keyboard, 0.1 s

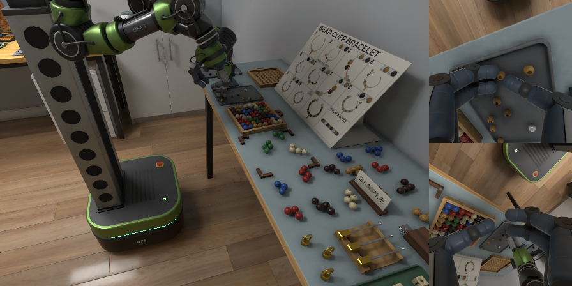R -16 350 703, -7 97 25, -86 -18 48, 13, tips 0 -16 129, 12 14 130, -12 14 130. L 38 502 923, -2 99 -12, 17 12 98, 6, tips 0 12 129, 12 -11 131, -12 -11 131. Base. Camera 1308, 0 63 77, 100 0 0

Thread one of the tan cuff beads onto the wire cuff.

L> x4 thumb 0 2 1 index 0 -1 -1 middle 0 3 0
